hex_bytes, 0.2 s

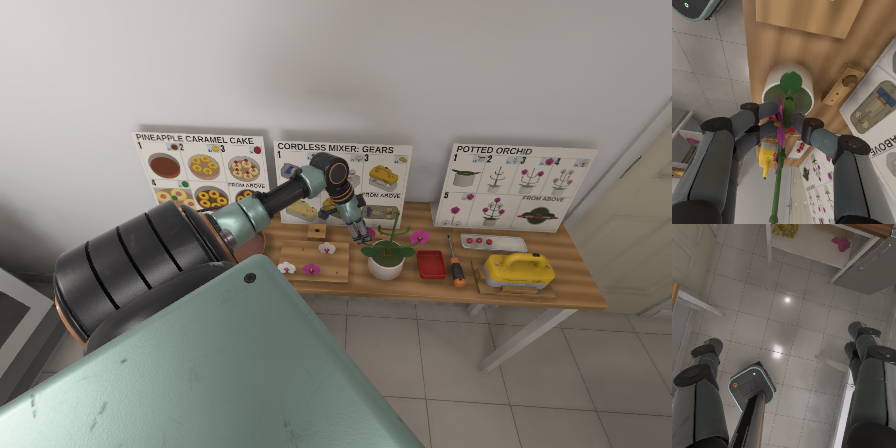R 568 192 -248, 46 89 0, 22 -12 -97, 126, tips 0 -75 146, 12 74 147, -12 74 147. L 77 658 520, 40 91 -6, -3 8 100, 12, tips 0 15 144, 12 -14 146, -12 -14 146. Base. Head 50 50. Camera 833, 0 77 64, 100 0 0

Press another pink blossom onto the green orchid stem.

80080080080080080000080080080080080080080080080082981185B800800800FFF800800800800800800800800800800800800800800
